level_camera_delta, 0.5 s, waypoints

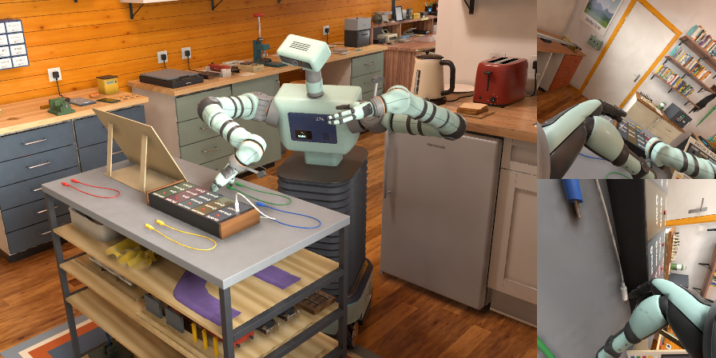R -191 721 1813, -30 76 58, -76 17 -62, 60, tips 13 -11 103, 13 88 104, 5 37 62. L 189 447 1738, -91 17 38, 36 -13 92, 81, tips 13 10 103, 18 -89 104, 3 -89 105. Base. Camera 748, -1 35 94, 100 4 0

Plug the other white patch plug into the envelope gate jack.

R510507508500500500499t500501501i500501500m500500500 L500500500500500500500
